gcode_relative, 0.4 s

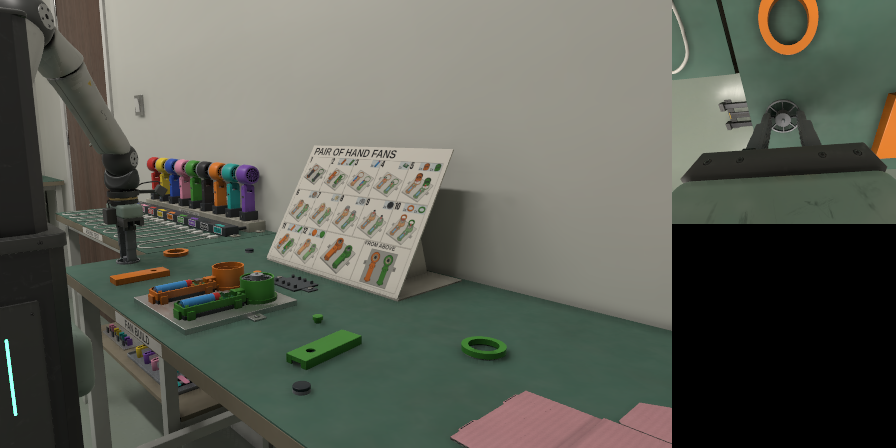R 406 -336 19, 0 0 -100, -100 1 0, 36. Base. Camera -834 82 304, 75 -64 -18, -65 -76 -1

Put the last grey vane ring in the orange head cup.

G91 G1 X0.0 Y0.0 Z0.0 A0.0 B0.0 C0.0 S0.0
